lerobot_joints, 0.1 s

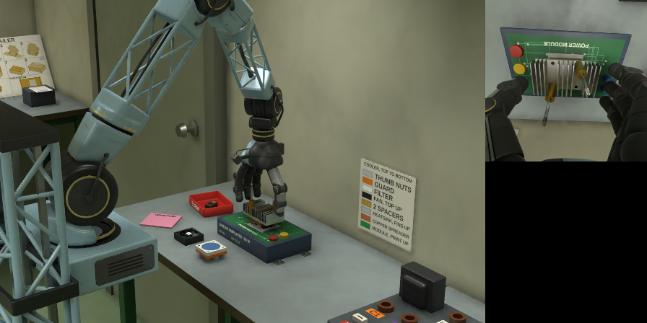R joints 12 32 28 114 -23 39 -57, 645 104 123, 0 0 -100, 6 100 0, 120, tips 0 -72 176, 30 71 178, 0 71 178, -30 71 178. Torso joints 546. Camera -611 -1433 896, 58 75 -32, 79 -61 0
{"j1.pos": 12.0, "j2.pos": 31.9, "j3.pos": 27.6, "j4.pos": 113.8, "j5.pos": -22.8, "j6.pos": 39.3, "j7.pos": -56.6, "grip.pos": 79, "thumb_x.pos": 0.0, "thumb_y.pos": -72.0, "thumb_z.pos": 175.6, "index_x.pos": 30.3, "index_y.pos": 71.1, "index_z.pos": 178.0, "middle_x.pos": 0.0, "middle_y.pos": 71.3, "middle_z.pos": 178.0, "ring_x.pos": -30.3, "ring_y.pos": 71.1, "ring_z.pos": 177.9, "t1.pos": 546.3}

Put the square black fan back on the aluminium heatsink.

{"j1.pos": 12.9, "j2.pos": 29.8, "j3.pos": 28.9, "j4.pos": 113.5, "j5.pos": -21.2, "j6.pos": 41.8, "j7.pos": -57.6, "grip.pos": 68, "thumb_x.pos": 0.0, "thumb_y.pos": -62.0, "thumb_z.pos": 175.6, "index_x.pos": 30.3, "index_y.pos": 61.1, "index_z.pos": 178.0, "middle_x.pos": 0.0, "middle_y.pos": 62.4, "middle_z.pos": 178.0, "ring_x.pos": -30.3, "ring_y.pos": 62.2, "ring_z.pos": 177.9, "t1.pos": 546.3}
